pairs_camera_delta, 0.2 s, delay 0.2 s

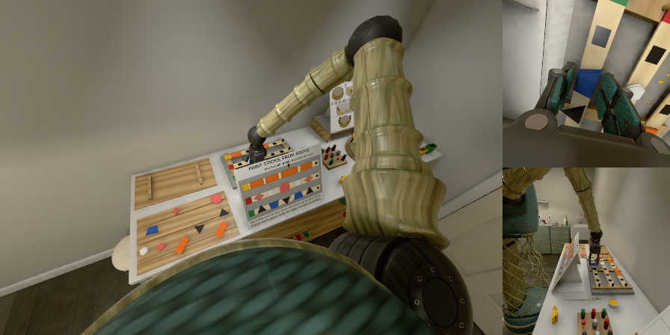R 27 6 987, 0 65 76, -37 -70 61, 43. Base. Head -27 50. Camera 820, 0 -65 -76

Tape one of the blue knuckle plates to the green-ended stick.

position x=+0 y=-4 z=-5 rotation rx=+0.1 ry=+0.0 rz=+0.0 | base forward=+0 left=+0 turn_left=+0.0
